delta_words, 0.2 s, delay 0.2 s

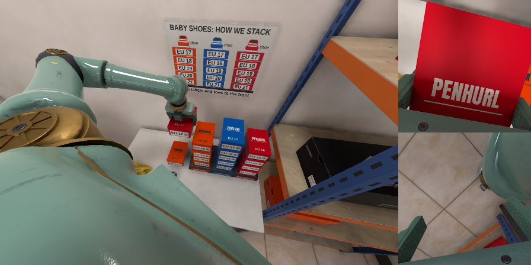R 233 946 -282, 0 100 0, -75 0 66, 110. L -72 452 443, 5 98 21, 98 -1 -19, 98. Base. Head 41 50. Camera 1507, 0 77 64, 100 0 0

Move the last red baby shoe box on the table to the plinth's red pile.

R right 0 L right 96 up 37 near 15 tipaway 0 close 4 B500500500
